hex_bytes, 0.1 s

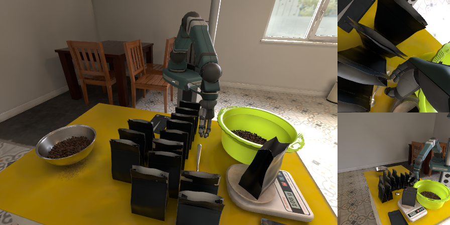R 145 389 516, -26 64 -72, 42 75 51, 27, tips 15 26 124, 21 68 125, 4 68 125. Camera 487, 1 50 87, 100 -3 0

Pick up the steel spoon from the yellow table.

82388D8287F17BA793B90800800800800800800800800800
